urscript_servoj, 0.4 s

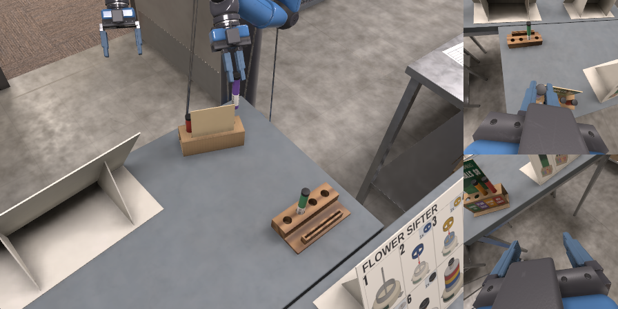R joints 17 -25 136 33 -79 -46, 395 -189 1043, 61 37 -70, 53 -85 0, 88. L joints -24 -4 135 -40 -103 43, 454 201 1129, 56 44 -70, 62 -79 0, 20. Torso joints 804. Base. Camera 1242 495 1853, -59 -22 -78, -38 92 2
servoj([0.3027, -0.4435, 2.3684, 0.5774, -1.3760, -0.8085]) # right
rq_move(17) # right
servoj([-0.4260, -0.0708, 2.3632, -0.7045, -1.7907, 0.7505]) # left
rq_move(202) # left
set_torso([0.804])
set_base([0.000, 0.000, 0.0000])

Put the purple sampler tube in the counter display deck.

servoj([0.3023, -0.4457, 2.3704, 0.5777, -1.3751, -0.8088]) # right
servoj([-0.4909, -0.0222, 2.1845, -0.7055, -1.7177, 0.8718]) # left
rq_move(214) # left
set_base([0.000, 0.000, 0.0001])
